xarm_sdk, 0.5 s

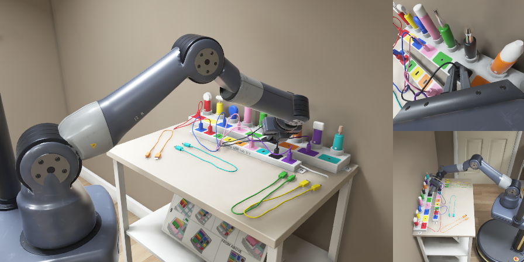R 712 246 51, 17 74 -65, 97 -22 0, 11. Base. Camera 151 -653 481, 29 88 -37, 95 -31 0
arm.set_servo_cartesian([712.5, 246.5, 51.4, -179.9, -49.5, 77.1])
arm.set_gripper_position(83)
base.move(0.0, 0.0, 0.0)

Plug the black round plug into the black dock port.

arm.set_servo_cartesian([712.1, 246.4, 51.3, -179.2, -47.7, 76.5])
arm.set_gripper_position(175)
base.move(0.0, 0.1, 0.0)
